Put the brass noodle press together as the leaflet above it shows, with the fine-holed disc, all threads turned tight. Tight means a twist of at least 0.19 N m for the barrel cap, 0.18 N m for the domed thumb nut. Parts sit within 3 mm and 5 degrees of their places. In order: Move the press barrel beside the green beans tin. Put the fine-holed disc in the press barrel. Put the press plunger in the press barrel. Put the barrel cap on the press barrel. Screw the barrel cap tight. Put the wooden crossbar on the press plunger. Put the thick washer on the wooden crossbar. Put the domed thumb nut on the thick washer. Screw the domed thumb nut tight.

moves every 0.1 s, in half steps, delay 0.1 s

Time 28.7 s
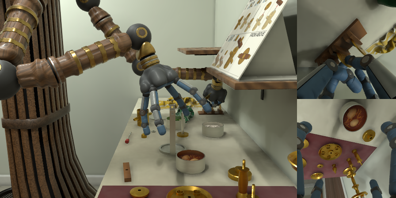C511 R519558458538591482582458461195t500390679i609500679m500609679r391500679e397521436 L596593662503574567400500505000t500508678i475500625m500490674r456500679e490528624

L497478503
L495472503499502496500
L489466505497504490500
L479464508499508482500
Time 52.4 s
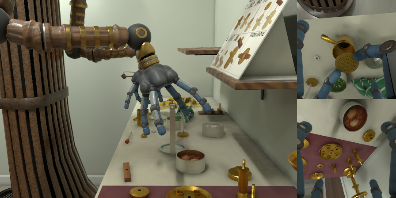C511 R519558458538591482582458461195t500390679i609500679m500609679r391500679e391484445 L493577612499600500439500579047t500534664i615500677m499467664r385500677e395504647

hold
hold
L498504501
L496510499
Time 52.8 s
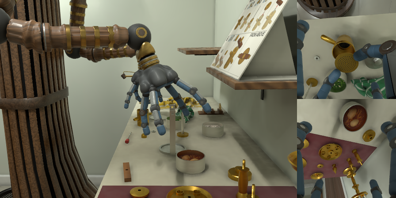C511 R519558458538591482582458461195t500390679i609500679m500609679r391500679e391484445 L493577612499600500439500579047t500534664i615500677m500467664r385500677e395504647

L491516498498500501500
L489522497
L490522494
L491520496
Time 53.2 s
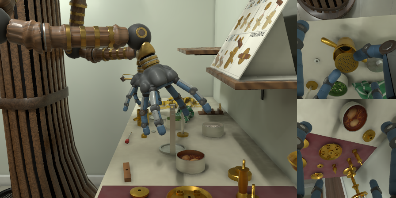C511 R519558458538591482582458461195t500390679i609500679m500609679r391500679e391484445 L491581611499600499439500579047t500534664i615500677m500467664r385500677e394504648

L493516498498500501500
L496512499
L498508501
L499504502
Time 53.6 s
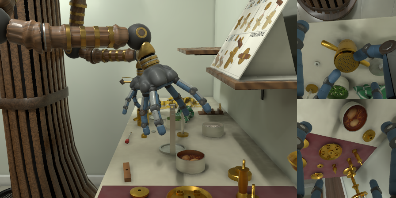C511 R519558458538591482582458461195t500390679i609500679m500609679r391500679e391484445 L490584610499600498439500579047t500534664i615500677m500467664r385500677e394504648

L499502502
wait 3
Lt500497498m500506497
Lt500500501m500501500
Lt500501501m500499502
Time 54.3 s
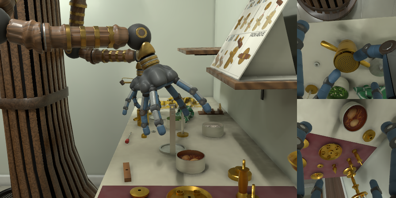C511 R519558458538591482582458461195t500390679i609500679m500609679r391500679e391484445 L490585610499600498439500579047t500534664i615500677m500467664r385500677e394504648

Lt500502503m500498503
Lt500504505i507500497m500495506r493500497
Lt500507510i517500491m500490512r481500490
Lt500511513i517500490r480500488
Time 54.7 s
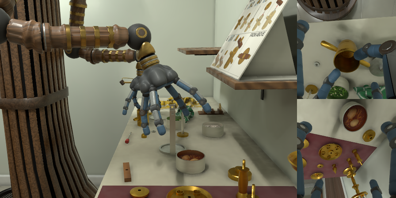C511 R519558458538591482582458461195t500390679i609500679m500609679r391500679e391484445 L490584610499600498439501579050t500535667i619500676m500466667r381500676e394504648

L497504503t500513512i516500489m500484513r484500489
Li515500489r486500489
Lt500514507i512500491m500496502
Li509500493m500502499r493500495
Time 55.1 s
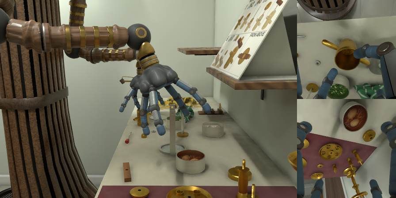C511 R519558458538591482582458461195t500390679i609500679m500609679r391500679e391484445 L491583610499600499439500579065t500535674i640500663m500451681r360500662e395504647

Lt500511503m500503498r496500497
Lt500503500
hold
Lt500501500
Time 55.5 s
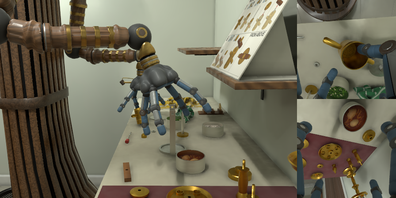C511 R519558458538591482582458461195t500390679i609500679m500609679r391500679e391484445 L490585610498600499439500579073t500547678i646500658m500454679r354500658e394504648

hold
L499498502t500501501
L499494502t500501501
L499480502
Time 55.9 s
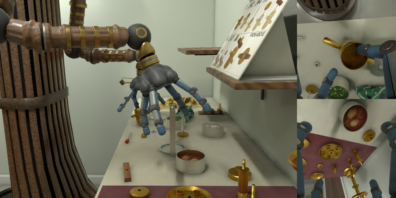C511 R519558458538591482582458461195t500390679i609500679m500609679r391500679e391484445 L490584610499600498439500579072t500546678i646500658m500454679r354500658e394504648

L497462503
L497452503
L499456502t500500501
L501470502
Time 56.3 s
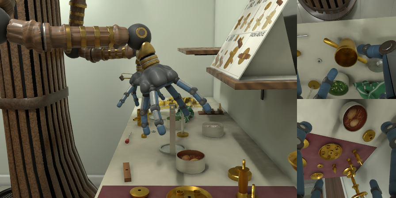C511 R519558458538591482582458461195t500390679i609500679m500609679r391500679e391484445 L490576610499600498439501579073t500547679i646500658m500454679r354500658e393503648

Lt500499500
hold
hold
hold
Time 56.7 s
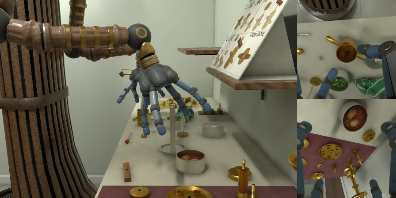C511 R519558458538591482582458461195t500390679i609500679m500609679r391500679e391484445 L490574610499600498439500579072t500546679i646500658m500454679r354500658e394504648

Lt500503501i499500501m500497501r502500501
Lt500519505i490500508m500482505r510500508
Lt500536505i477500515m500459505r522500515
Lt500551501i469500518m500447500r530500518
L499498502t500543496i473500513m500453495r527500514
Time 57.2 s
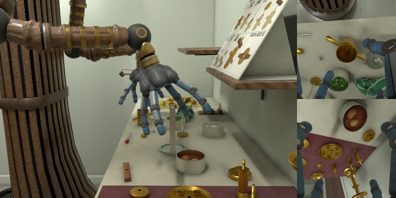C511 R519558458538591482582458461195t500390679i609500679m500609679r391500679e391484445 L490574610499600498439500579143t500581684i626500672m500418685r374500671e394504648

Lt500527495i484500507
Lt500514496
Lt500507498
hold
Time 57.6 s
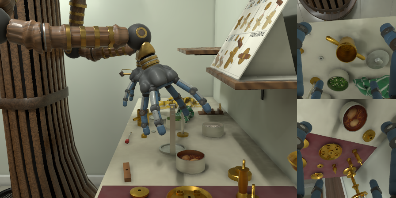C511 R519558458538591482582458461195t500390679i609500679m500609679r391500679e391484445 L490573610499600498439500579195t500610679i610500678m500391679r390500679e394504648

Lt500495500i497500500m500501499r502500500
L499498498499500498500t500485500i492500500m500507500r508500500
L503498495t500487500i487500500m500512500r512500500
L510496489499500498500t500491500i488500500m500512500r512500500
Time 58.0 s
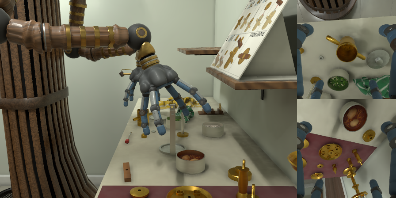C511 R519558458538591482582458461195t500390679i609500679m500609679r391500679e391484445 L491573610499600498439501579181t500599679i602500679m500398679r398500679e394504648

L514494484499500496500t500495500i488500500m500511500r511500500
L519492478501500496500t500495500i488500500m500511500r512500500
L523492475501500496500t500495500i488500500m500512500r512500500
L524490475500500494500t500494500i488500500m500512500r512500500
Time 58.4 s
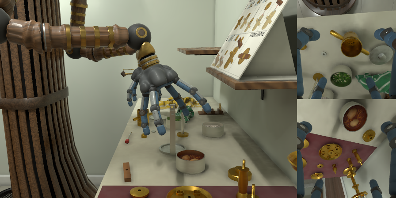C511 R519558458538591482582458461195t500390679i609500679m500609679r391500679e391484445 L495572605502600499439502579160t500592679i587500679m500412679r412500679e398505646

L524490473500500494500t500493500i488500500m500512500r512500500
L523488471498502494500t500492500i488500500m500512500r512500500
L523488471498502494500t500491500i488500500m500512500r512500500
L523488471500500494500t500491500i488500500m500512500r512500500
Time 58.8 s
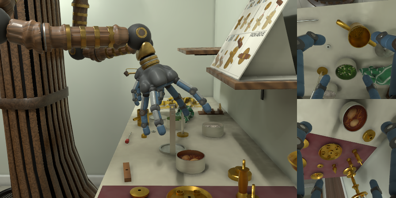C511 R519558458538591482582458461195t500390679i609500679m500609679r391500679e391484445 L501570598506600499439505579137t500583679i572500679m500426679r427500679e402506643

L523488471500500494500t500491500i488500500m500512500r512500500
L525486471498500494500t500491500i488500500m500512500r512500500
L525486471498500494500t500491500i488500500m500512500r512500500
L523488471500500494500t500489500i488500500m500512500r512500500
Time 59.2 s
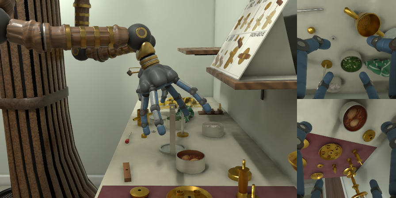C511 R519558458538591482582458461195t500390679i609500679m500609679r391500679e391484445 L507567591511599499440507579111t500571679i558500679m500440679r441500679e408507640

L525486471500500494500t500488500i488500500m500512500r512500500
L525486471t500488500i488500500m500512500r512500500
L525486471498500494500t500488500i488500500m500512500r512500500
L523486471500500494500t500488500i488500500m500513500r513500500
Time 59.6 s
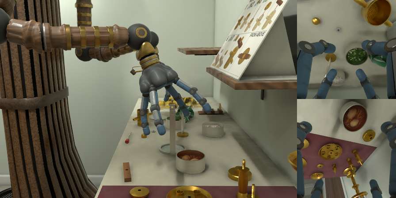C511 R519558458538591482582458461195t500390679i609500679m500609679r391500679e391484445 L513564584515599499440510579082t500556679i544500679m500454679r455500679e413508637

L525486471500500494500t500487500i488500500m500513500r513500500
L525486471498500494500t500487500i489500500m500512500r512500500
L525486471498500494500t500487500i495500500m500506500r506500500
L526486473500500494500t500487500i496500500m500505500r504500500
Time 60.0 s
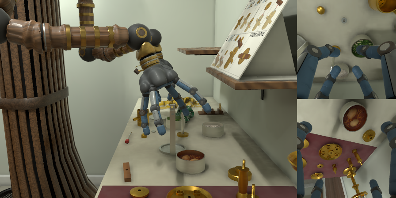C511 R519558458538591482582458461195t500390679i609500679m500609679r391500679e391484445 L519561577519598499440512579053t500540679i532500679m500468679r468500679e419508633

L526488474500500494500t500498499i495500498m500505498r505500498
L526488474498500494500t500490495i481500492m500518492r518500492
L526490474498500494500t500496500i499500500m500501500r501500500
L524492475500500494500t500490497i491500496m500510495r510500495
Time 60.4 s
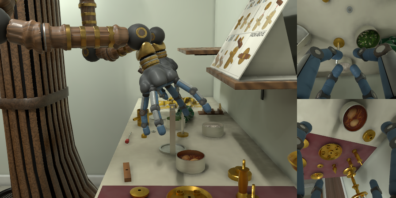C511 R519558458538591482582458461195t500390679i609500679m500609679r391500679e391484445 L526559571523597499441514579031t500530676i521500675m500479675r479500675e425508630

L523494475t500483492i481500488m500520488r520500488
L524496479501502496500t500501502i507500503m500493503r493500503
L522500482500500494500
L521504484498500494500
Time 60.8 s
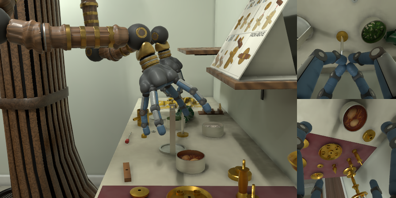C511 R519558458538591482582458461195t500390679i609500679m500609679r391500679e391484445 L531559566526596500442516580028t500526677i522500676m500478676r478500676e430507626

L515508488
L513512493t500501500
L509514496499500498500m500499500
L506510498
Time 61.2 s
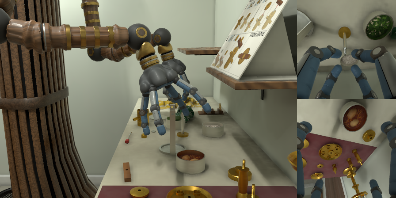C511 R519558458538591482582458461195t500390679i609500679m500609679r391500679e391484445 L535561563528596500442517580040t500530679i530500679m500470679r470500679e432507625

L502508499
hold
L499500502
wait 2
L499506502
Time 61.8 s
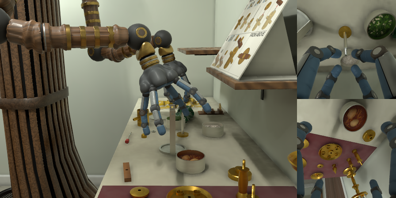C511 R519558458538591482582458461195t500390679i609500679m500609679r391500679e391484445 L535563563528596500442517580040t500530679i530500679m500470679r470500679e432507624

L501514502
L503524503
L505532503
L503538503498498501500
